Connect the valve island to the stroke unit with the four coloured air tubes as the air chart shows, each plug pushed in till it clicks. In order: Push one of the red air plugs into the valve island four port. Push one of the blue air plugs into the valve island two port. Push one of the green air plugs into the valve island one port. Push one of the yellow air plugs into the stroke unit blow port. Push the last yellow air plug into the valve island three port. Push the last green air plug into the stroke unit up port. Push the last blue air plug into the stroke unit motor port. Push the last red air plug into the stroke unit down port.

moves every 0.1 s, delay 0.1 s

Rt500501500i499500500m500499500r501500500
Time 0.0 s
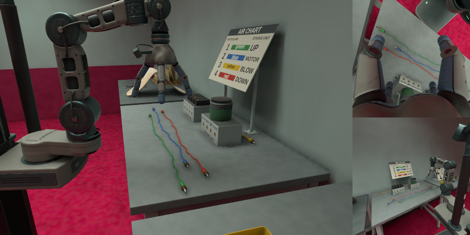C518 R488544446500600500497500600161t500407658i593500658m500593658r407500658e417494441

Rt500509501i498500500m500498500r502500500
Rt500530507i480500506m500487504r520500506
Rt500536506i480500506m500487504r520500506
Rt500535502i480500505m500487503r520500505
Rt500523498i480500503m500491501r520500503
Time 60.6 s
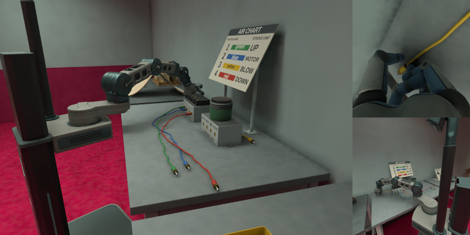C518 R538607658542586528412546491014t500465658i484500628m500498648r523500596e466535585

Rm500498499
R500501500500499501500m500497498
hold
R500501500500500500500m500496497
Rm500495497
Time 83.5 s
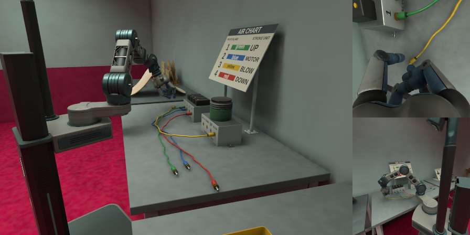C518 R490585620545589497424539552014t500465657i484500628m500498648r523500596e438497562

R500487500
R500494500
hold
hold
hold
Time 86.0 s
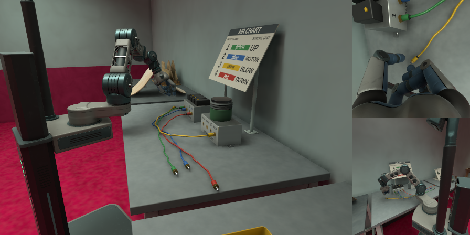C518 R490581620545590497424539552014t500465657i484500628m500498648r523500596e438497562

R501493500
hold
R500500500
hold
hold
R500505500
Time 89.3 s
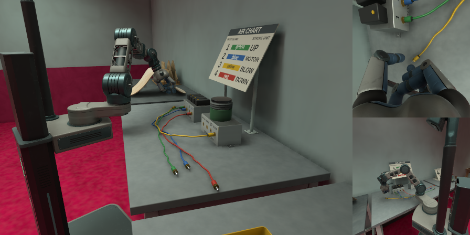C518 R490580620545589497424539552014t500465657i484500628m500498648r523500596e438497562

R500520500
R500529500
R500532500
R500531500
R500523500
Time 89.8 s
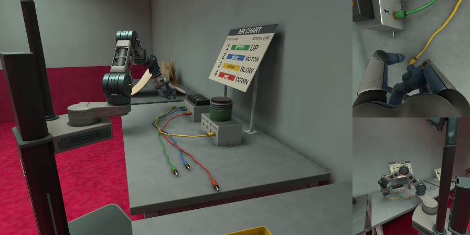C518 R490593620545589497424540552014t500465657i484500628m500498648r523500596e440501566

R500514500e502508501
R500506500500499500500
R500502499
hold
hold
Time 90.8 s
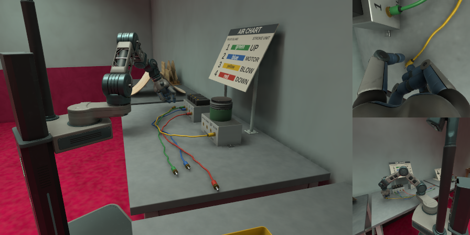C518 R490592620545589497424540551014t500465657i484500628m500498648r523500596e439500564

R500469500
R501477500
R500486500
R500493500
hold
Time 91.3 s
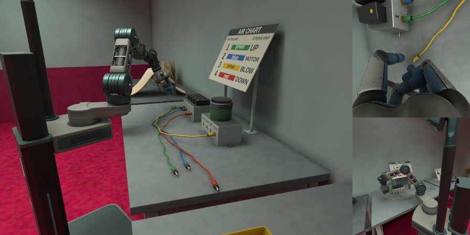C518 R490580620545589497424539551014t500465657i484500628m500498648r523500596e438497562

hold
hold
R499504500
R497509499
R498518499
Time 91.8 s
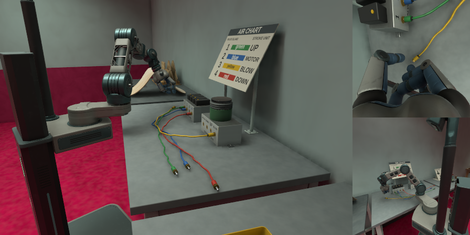C518 R489581619545589497424540551014t500465657i484500628m500498648r523500596e438497562

R499526500
R500531500
R501531500
R502522500
R501513500
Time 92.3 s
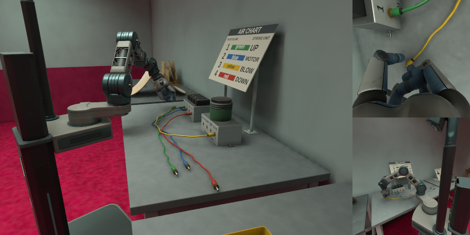C518 R490596620545589497424540551014t500465657i484500628m500498648r523500596e440502566

R500506500
hold
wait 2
R501502500
R501505500
R501510500
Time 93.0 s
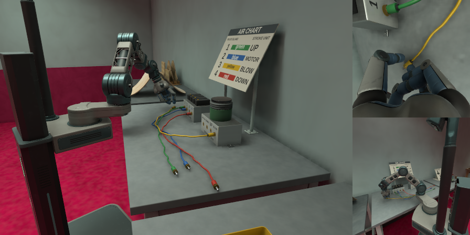C518 R490598620545589497424540551014t500465657i484500628m500498648r523500596e440503567

R501514501500501500500e502509503
R501515501
R501514500500501500500
R500511500
R500508501
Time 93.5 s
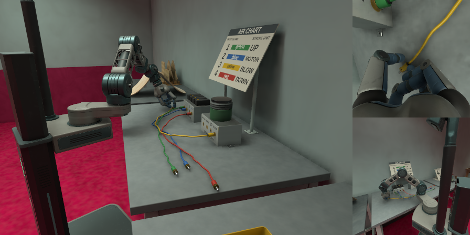C518 R490605620545589496425540552014t500465657i484500628m500498648r523500596e441507569

R500505500
R500503500
hold
Rm500497498
Rm500496498
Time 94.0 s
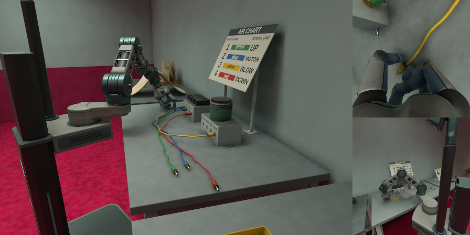C518 R490607620545589496425540552013t500465657i484500628m500497647r523500596e441507570

Rm500495497
Rt500511501m500497499
Rt500512502m500499499
Rt500521495m500501501
Rt500527488m500499499
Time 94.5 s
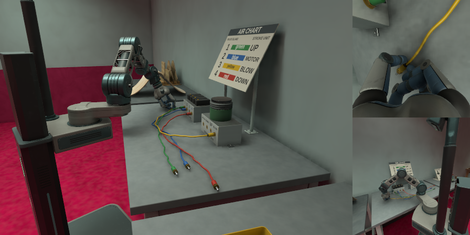C518 R491606620545589496425540553004t500476659i484500628m500498648r523500596e441507570

Rt500527484m500498498
Rt500523486m500494496
Rm500491494
Rm500488493
hold
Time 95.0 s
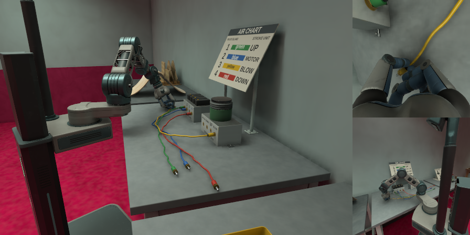C518 R491606620545589496425540553000t500483655i484500628m500500648r523500596e441507570

Rm500489494
Rm500489494
hold
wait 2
R499500501
R499496501501500501500
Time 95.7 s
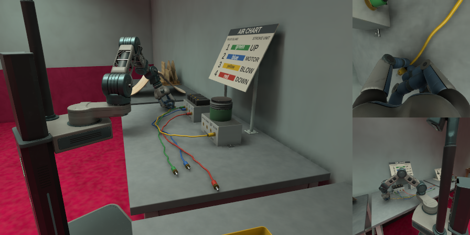C518 R491606620545589496425540553000t500483656i484500628m500499649r523500596e441507570

R499488500501502501500m500496497
R500480497501504502500t500521486m500494495
R500475493503508503500t500523485m500491493
R500473487505512505500t500523485m500488492
R500475477505515506500t500524484m500489494
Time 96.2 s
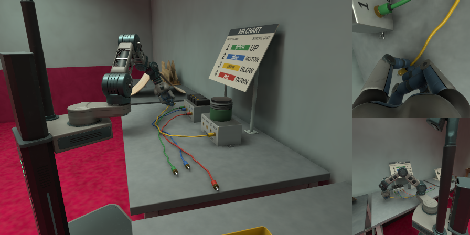C518 R490597618541591496429535560000t500484655i484500628m500500648r523500596e441501563

R500478469506516506500m500490495
R500482462507517505500
R500485456507517505500
R501490452507517505500
R503494451507517505500
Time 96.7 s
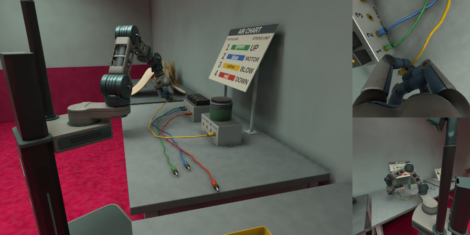C518 R490587599531595496448520583000t500484655i484500628m500500648r523500596e443492542

R505499451508517504500
R507504454508517503500
R511509458508516503500
R514512464507515503500
R518516473505511502500
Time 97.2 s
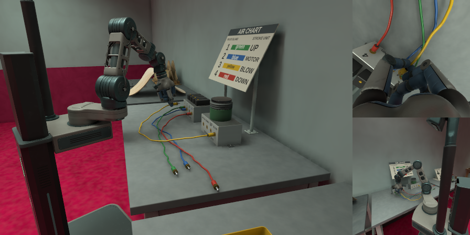C518 R494589574526597502475505597000t500485655i484500628m500500648r523500596e443488522

R519518481503507501500e510507493
R515515490502504500500
R509509496
R505504500
hold
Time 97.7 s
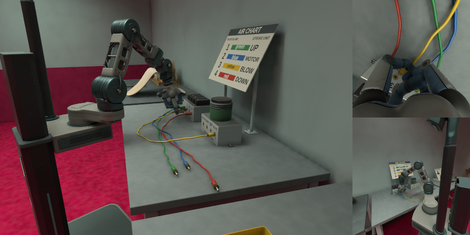C518 R501596567525597504485500599000t500485655i484500628m500500648r523500596e447491521

hold
hold
R501499500500499500500
R503499501500498501500
R505499501500497502500
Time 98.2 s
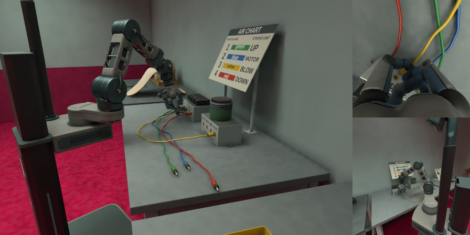C518 R502596567525597504484500599000t500485655i484500628m500501648r523500596e447491521

R506499501499496502500
R507499501499497501500
R506499501
R505500501
R504500501
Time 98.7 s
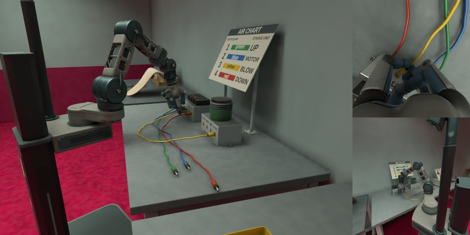C518 R505596568522597504479500598000t500485655i484500628m500501648r523500596e449492522

R504500502
R503499501
R503499501
hold
hold
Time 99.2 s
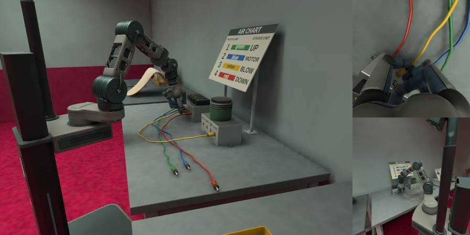C518 R506596568522597504479500598000t500485655i484500628m500501648r523500596e450492522

R502500500
hold
hold
R504500501
R507500502
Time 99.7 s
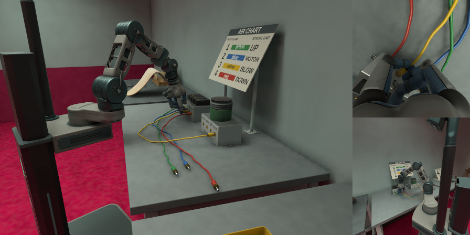C518 R506596568522597504479500598000t500485655i484500628m500501648r523500596e450493523

R509500502
R509500502
R511499502m500494498
R512499503m500490496
R513500503501500499500m500491497
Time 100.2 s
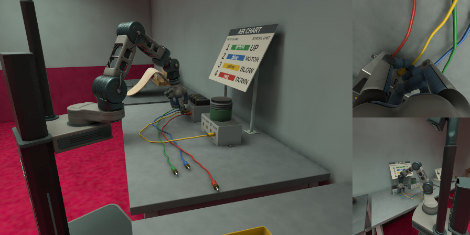C518 R509596569521598504479501598000t500485655i484500628m500501648r523500596e452493524

R511500503
Rm500491498
hold
hold
hold
R508500501
